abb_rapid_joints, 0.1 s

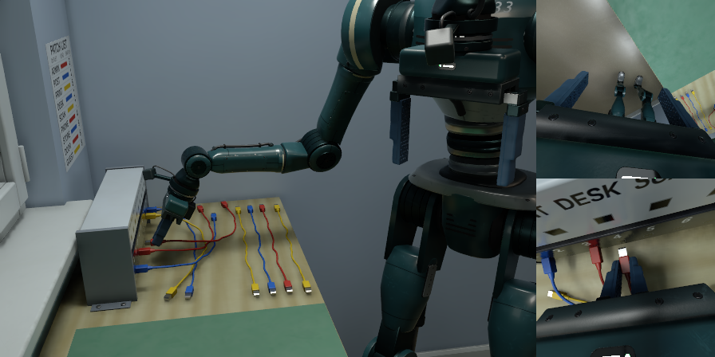R joints -1 22 30 85 15 -65 10, 399 -578 62, 39 -31 -87, -63 -77 -1, 14. L joints 106 34 -93 81 102 -97 47, 524 180 426, 0 0 -100, 0 -100 0, 110. Torso joints 484. Base. Camera 1074 430 615, -68 -65 -33, -68 73 -4
T_ROB_R: MoveAbsJ [-1.3,22.4,30.2,84.5,15.2,-65.2,10.2], vmax, fine, tool0;
T_ROB_R: g_MoveTo 13.7;
T_ROB_L: MoveAbsJ [105.9,34.0,-93.4,81.0,102.2,-97.5,47.4], vmax, fine, tool0;
T_ROB_L: g_MoveTo 110.0;
Set_torso [484.1];
Set_base [0.0,0.0,0.0];

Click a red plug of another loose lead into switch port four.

T_ROB_R: MoveAbsJ [0.3,22.9,29.6,82.6,14.5,-64.8,10.4], vmax, fine, tool0;
T_ROB_R: g_MoveTo 0.0;
Set_base [0.2,-0.1,0.0];
